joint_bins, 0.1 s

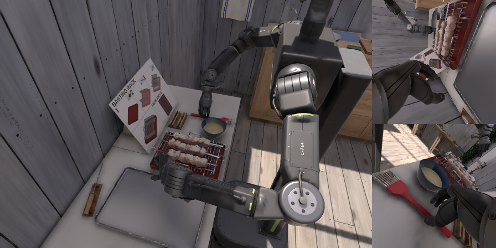R joints 57 50 -96 101 98 -40 -61, 383 -127 36, -2 0 -100, -11 99 1, 32, tips 12 17 105, 18 62 106, 3 61 105, -11 61 103, -23 63 92. L joints -29 64 22 104 113 -51 -120, 443 406 187, 70 0 -71, 0 100 0, 38, tips 13 -14 105, 20 -65 105, 6 -65 105, -8 -34 55, -18 -33 50. Torso joints 861. Base. Camera 207 840 858, 21 -70 -68, -95 -30 1

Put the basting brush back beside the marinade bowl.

133 135 126 142 123 127 139 101 128 128 128 128 128 128 128 128 128 128 128 128 128 128 128 128 128 128 128 128 128 128 120 128 128 128 128 128 128 128 128 128 128 128 128 128 128 128 128 128 128 128
